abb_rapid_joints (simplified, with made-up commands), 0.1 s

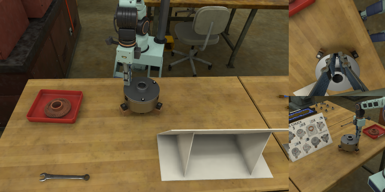R joints 21 10 28 106 -5 65 101, 450 32 1002, 1 0 -100, -100 4 -1, 12. Torso joints 273. Base. Camera 1079 175 1583, -68 -7 -73, -16 99 6
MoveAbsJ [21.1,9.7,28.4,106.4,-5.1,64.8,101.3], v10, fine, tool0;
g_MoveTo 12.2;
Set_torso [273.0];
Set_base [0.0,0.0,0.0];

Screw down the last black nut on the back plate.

MoveAbsJ [17.8,9.5,24.9,106.2,-4.3,65.2,127.7], v150, fine, tool0;
g_MoveTo 7.5;
